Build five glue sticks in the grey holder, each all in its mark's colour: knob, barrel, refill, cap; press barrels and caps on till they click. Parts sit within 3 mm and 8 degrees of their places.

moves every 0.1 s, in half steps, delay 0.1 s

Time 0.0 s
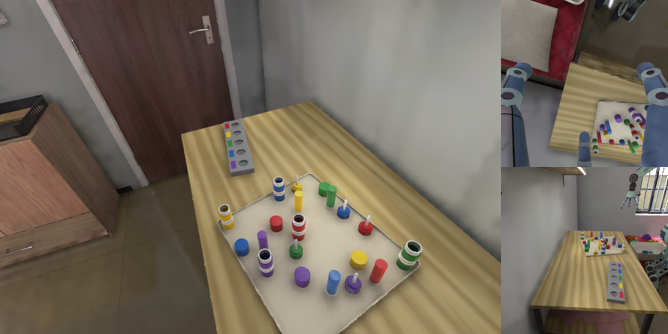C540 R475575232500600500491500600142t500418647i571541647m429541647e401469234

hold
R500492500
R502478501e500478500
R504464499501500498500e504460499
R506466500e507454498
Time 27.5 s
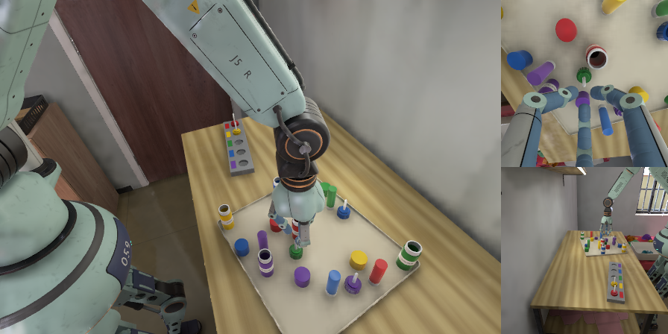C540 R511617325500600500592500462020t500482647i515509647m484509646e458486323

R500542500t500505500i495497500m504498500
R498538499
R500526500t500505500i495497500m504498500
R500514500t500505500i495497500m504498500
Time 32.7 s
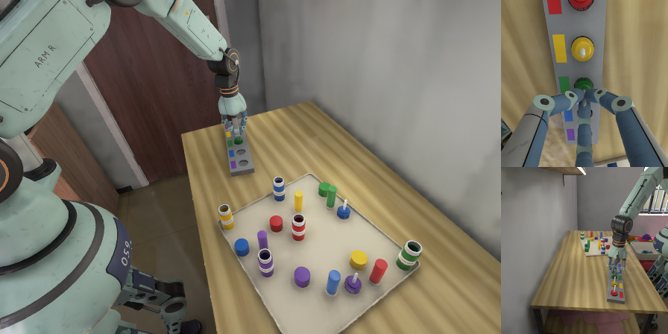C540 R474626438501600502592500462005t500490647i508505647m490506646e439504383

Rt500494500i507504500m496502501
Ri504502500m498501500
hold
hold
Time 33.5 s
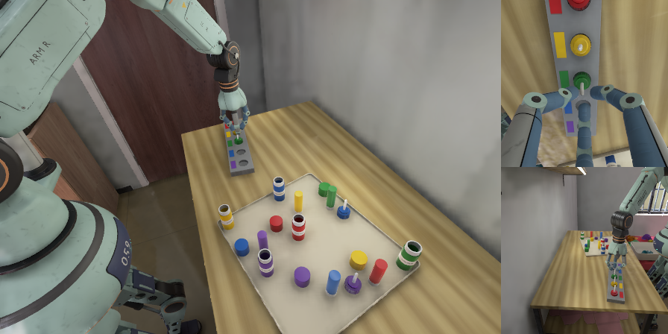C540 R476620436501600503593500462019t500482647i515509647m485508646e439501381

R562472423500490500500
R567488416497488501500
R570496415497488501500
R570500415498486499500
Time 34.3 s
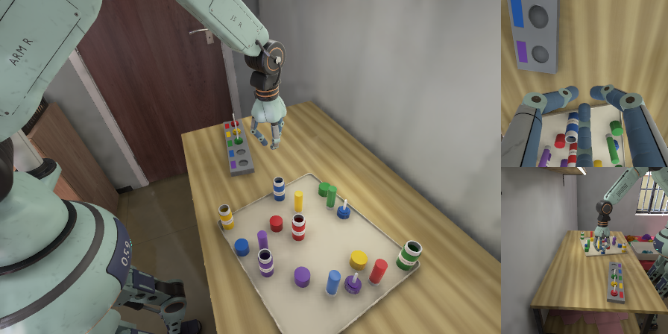C540 R504615400500600502598500480019t500482647i515509647m485509646e451495361

R570500413498488499500
R570500413498488499500
R568500414498486499500
R568498414498486499500
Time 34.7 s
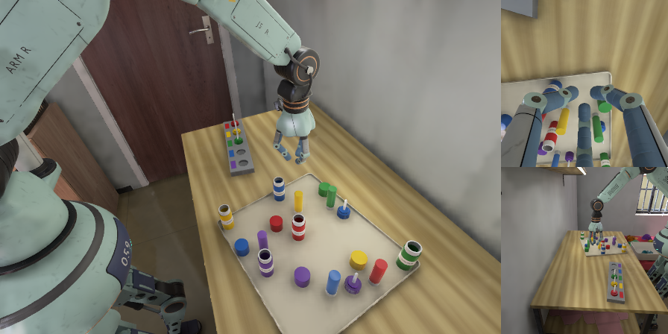C540 R520615381500600501599500490019t500482647i515509647m485509646e459497352

R568498414498486499500
R570500415498486499500
R566502418498488499500
R561504422498490499500
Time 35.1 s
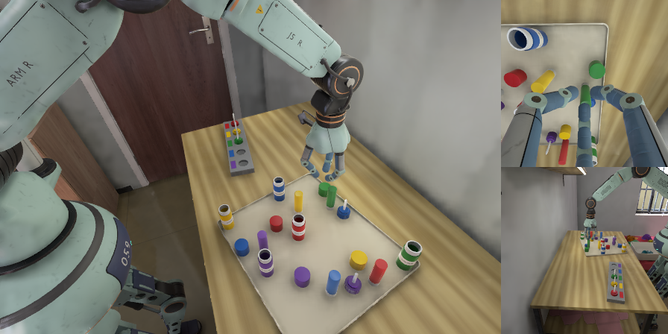C540 R535614362500600500600500501019t500482647i515509647m485509646e466502342

R547508441
R532512460
R515508482
hold
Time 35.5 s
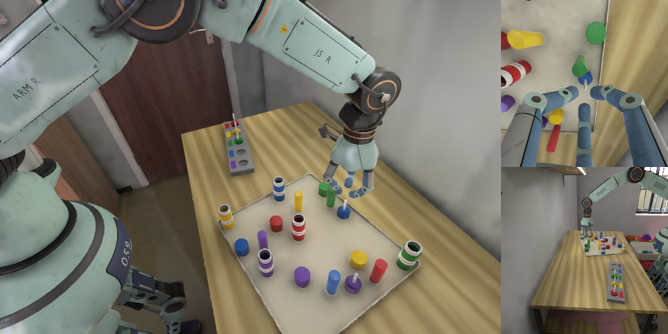C540 R544616351500600500600500504019t500482647i515509647m485509646e471509336

hold
hold
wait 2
R499500502
hold
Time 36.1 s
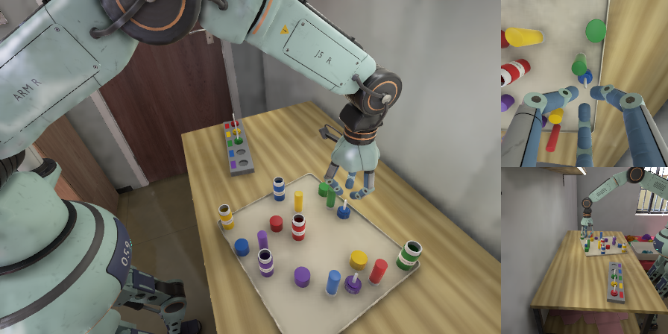C540 R545616351500600500600500504019t500482647i515509647m485509646e472509336

hold
hold
R503512499
R503526497
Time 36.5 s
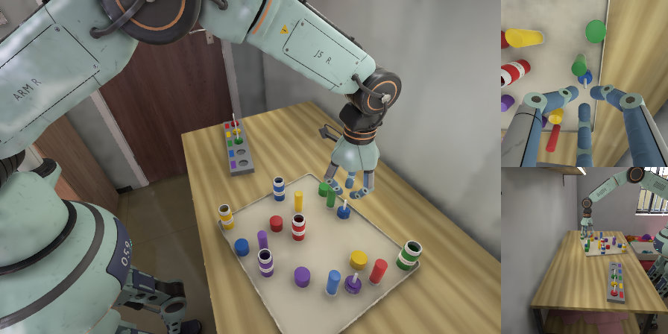C540 R544616351500600500600500504019t500482647i515509647m485509646e472509336

R503538499
R502544501t500505500i496497500m504498500
R500538500
R500528500t500505500i495497500
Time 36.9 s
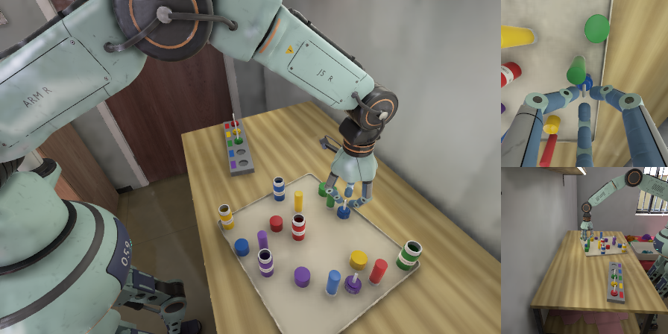C540 R545625351500600500600500504015t500485647i514508647m487508646e474514336

Rt500505500i495498500m504498500
R500504500t500505500i495498500m504498500
Rt500505500i495497500m504498500
Ri495497500m504497500
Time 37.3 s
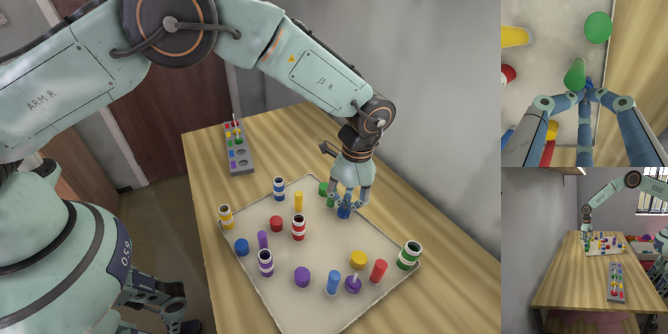C540 R545627351500600500600500504004t500491647i508505647m491506647e475516336

Rt500503498i496498497m503498498
Rt500506496i492496494m507496495
R500498500t500509495i489493492m511494493
R500480500t500509495
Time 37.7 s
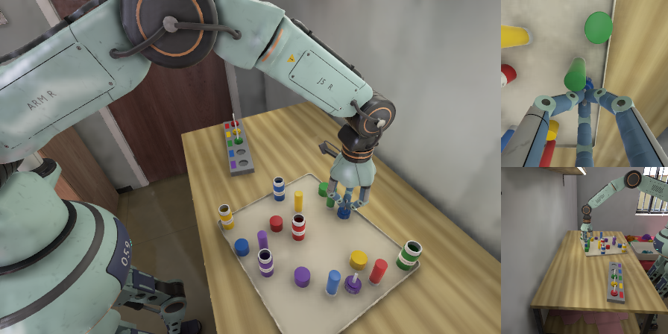C540 R545627351500600500600500504001t500492647i507504647m492505646e475516336

R500460500
R497432501
R493414506m510494494
R479412522
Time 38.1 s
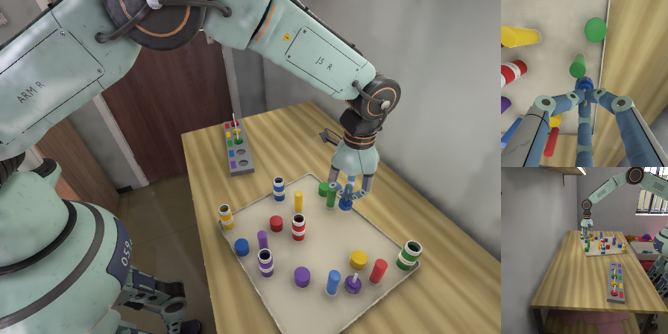C540 R545616351500600500600500504001t500492646i507504646m492505646e472511336

R462426539
R447456557
R436486570
R430508574
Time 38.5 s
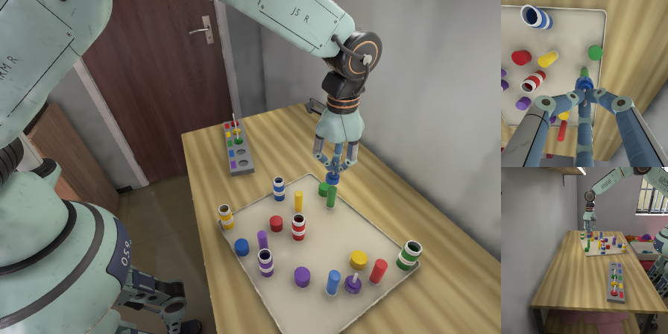C540 R535603361501600500600499504001t500492646i507504646m492505646e464498339

R430516574
R431518573
R430518574
R430518574
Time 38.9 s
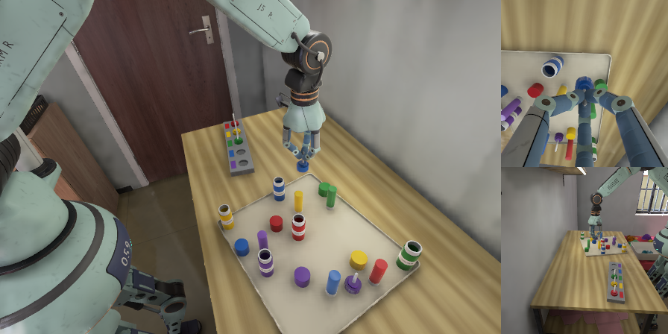C540 R520607377500600499600500504001t500492646i507504646m492505646e458493347

R431520573
R431520573
R430520574
R433518573
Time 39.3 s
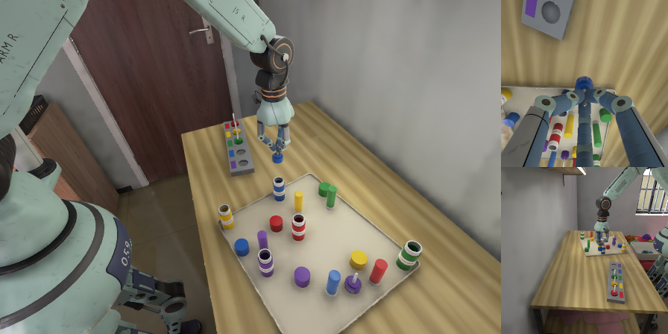C540 R506610391500600499600500504001t500492646i507504646m492505646e452491355

R430520574
R430520574
R431520573
R434520570
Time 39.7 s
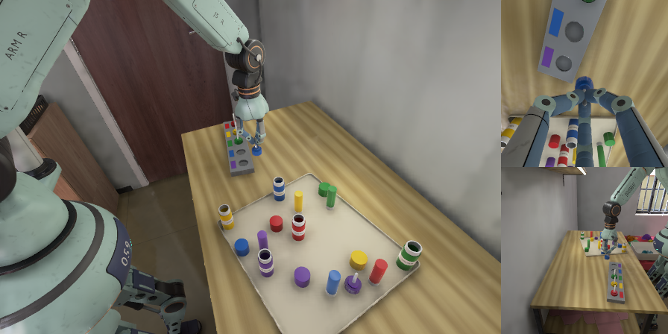C540 R489615409500600499600500504001t500492646i507504646m492505646e446492365

R439520563t500508496i489495494
R455518547
R474516529
R489510513
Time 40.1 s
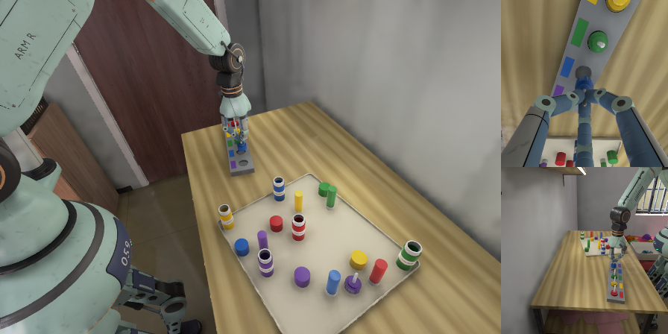C540 R478619421500600499600500504001t500492646i507505647m492505646e441494373

R493506506
hold
hold
hold
hold
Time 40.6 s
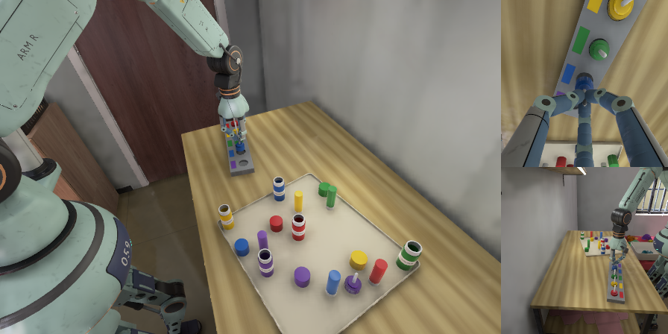C540 R476621423500600500600500504001t500492646i507505647m492505646e440495375

R500510500503500499500
R498518499
R498520499
R500516500
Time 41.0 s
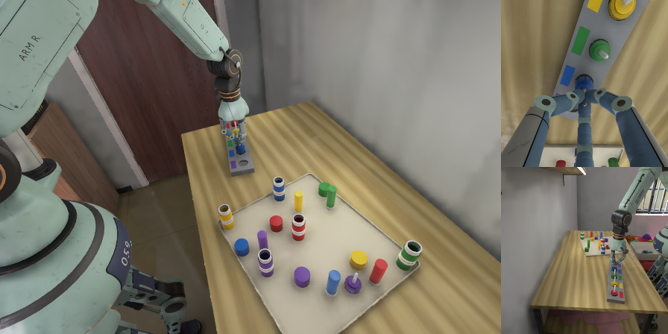C540 R476623422501600501600499504001t500492646i507505647m492505646e441496375

R500512500
R500512500t500506497i492495495m508495495
Rt500502499i497498498m503498498
Rt500499500i501501500m499501500
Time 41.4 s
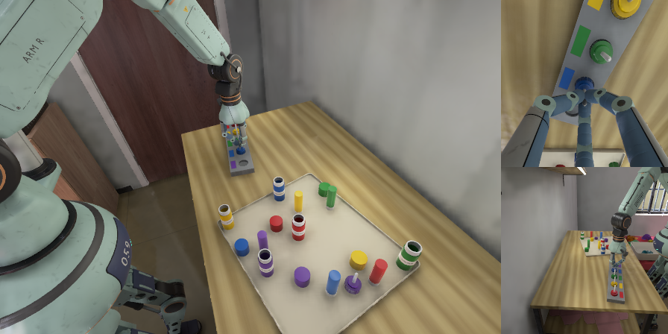C540 R476626423501600501600499504001t500492646i507504646m492505646e441498376

Rt500497500i503502500m497502500
Rt500495500i504503500m496503500
Rt500491500i508504500m492504500
Rt500493500i506503500m495502500
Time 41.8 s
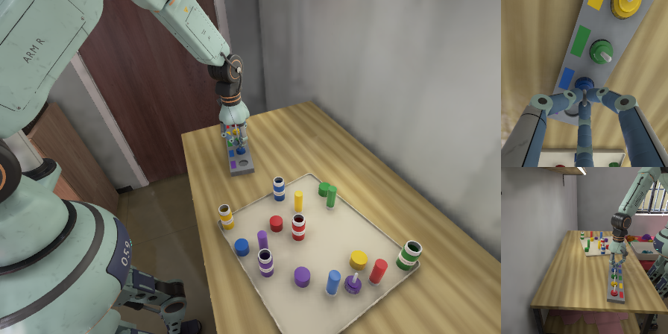C540 R476626423501600501600499504010t500487646i510507647m488507646e442498376

hold
Rt500499500
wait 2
R501480496
R507462488501498498500
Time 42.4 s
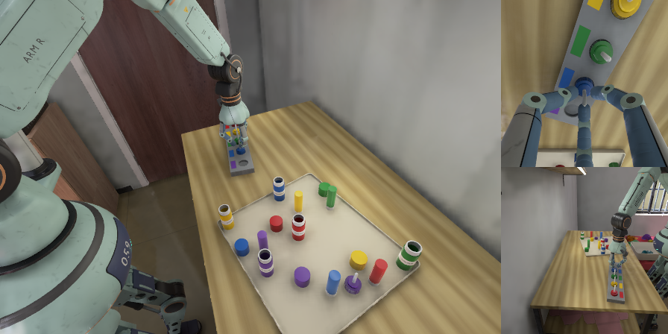C540 R476626423501600501600499504020t500482647i515509647m484509646e442498376

R521458459500496500500
R536464430500494500500
R546478410500488500500
R550490405500484500500
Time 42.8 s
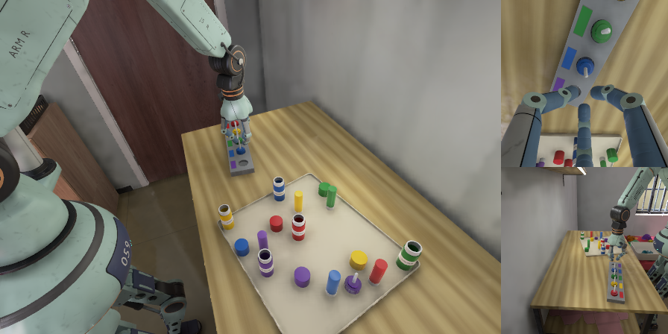C540 R481618414501600501600499507020t500482647i515509647m484509646e442491369

R550496405497482501500
R548498405497482501500
R548498405498482499500
R549498407498482499500
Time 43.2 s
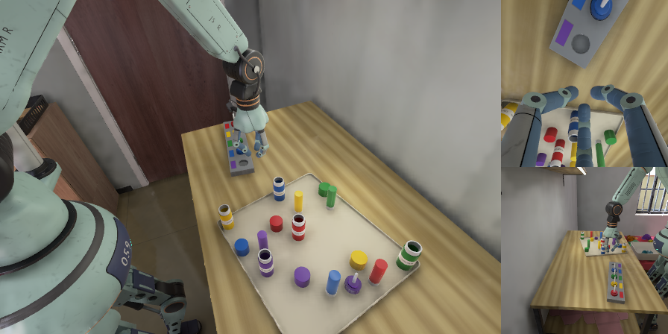C540 R491616393500600501598499520020t500482647i515509647m484509646e447488358

R549498407498482499500
R549498407498482499500
R550498403498482499500
R548498405498482499500
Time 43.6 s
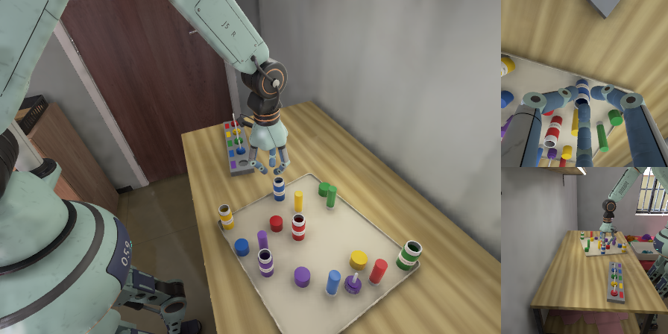C540 R502616373500600501594499533020t500482647i515509647m484509646e452487347

R548498405498482499500
R548498405498482499500
R550498405500482500500
R550498405500482500500
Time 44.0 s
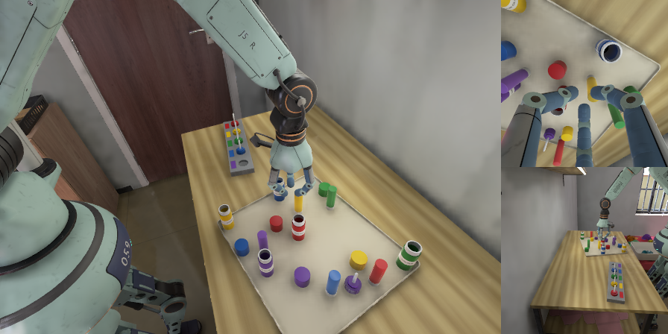C540 R513615351500600501589499546020t500482647i515509647m484509646e457488336

R547498406498484499500
R548498405498482499500
R550498405498482499500
R547498406498482499500
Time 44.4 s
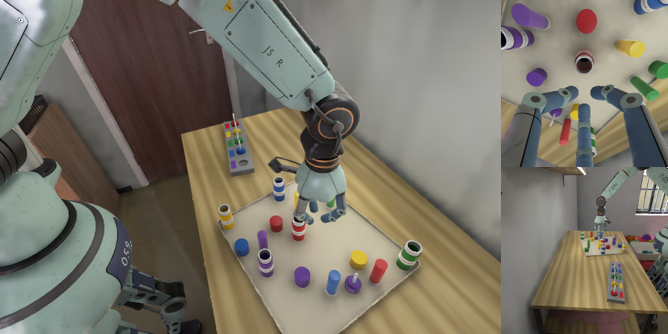C540 R524615331500600501582500558020t500482647i515509647m484509646e462492325

R546498408498484499500
R544502414498488499500
R533508438498494499500
R521510459
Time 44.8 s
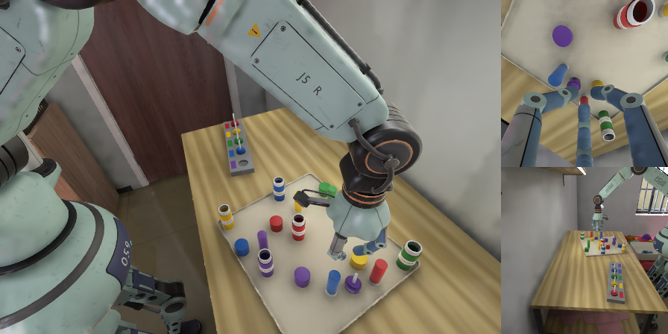C540 R534615311500600500574500567020t500482647i515509647m484509646e467498315

R509506480
hold
hold
hold
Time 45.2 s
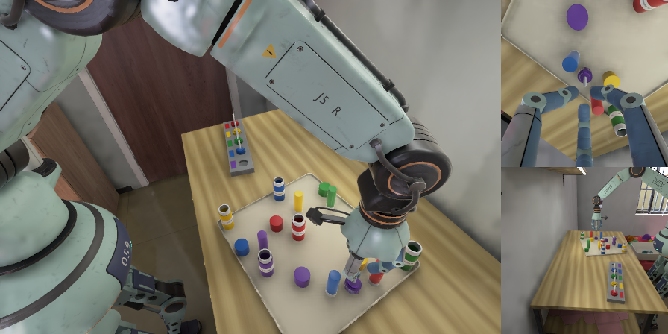C540 R537616305500600500574500567020t500482647i515509647m484509646e469501312

R499514502
R499528502
R499538502
R499542502t500505500i496497500m503498500
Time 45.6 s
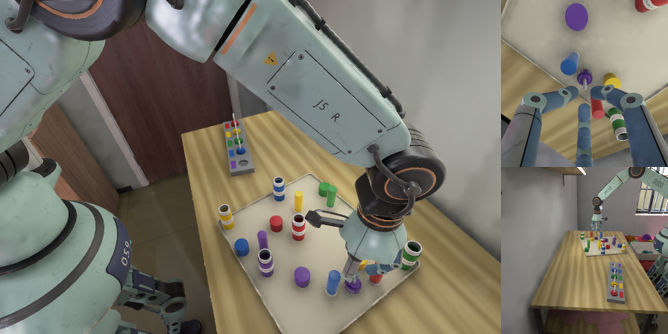C540 R537619305500600500574500567020t500482647i515509647m484509646e470502313

R500540500
R500528500t500505500i496497500m504498500
R500514500t500505500i495497500m504498500
Rt500505500i495498500m504498500
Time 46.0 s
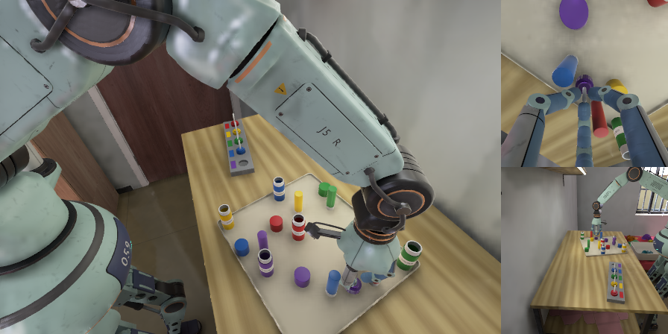C540 R537627305500600500574500567012t500487647i512507647m487507646e472507312

R500500500t500505500i495498500m504498500
Rt500505500i495497500m504498500
Rt500500499i500499499m502499500
Rt500503498i495497497m504498498
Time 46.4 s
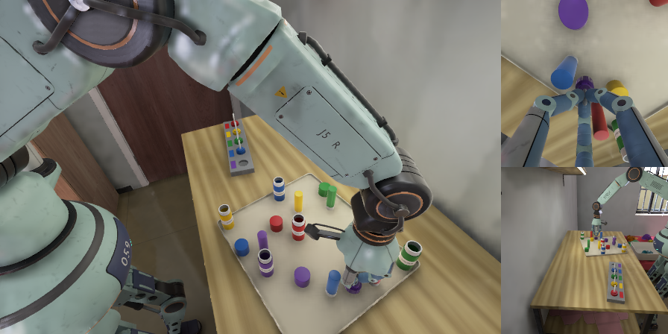C540 R537627305500600500574500567003t500492647i508505648m491505647e472507312

R500498500t500507496i491494494m508496495
R500478500t500510495i488493492m510494493
R499454502t500506497i492495495m507496496
R493430512
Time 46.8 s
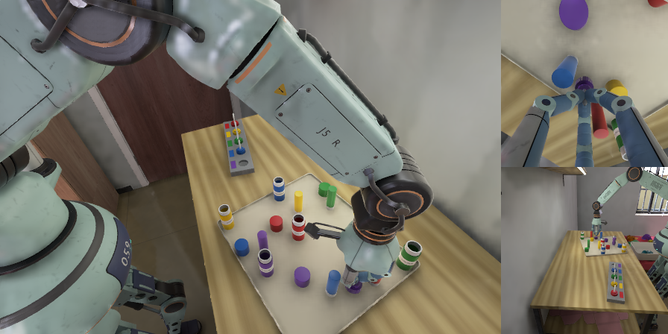C540 R537626305500600500574500567001t500492646i507504647m492504646e472506312

R483414528i492496496
R470424553
R458446574
R451472588t500507496i490494494m508495495
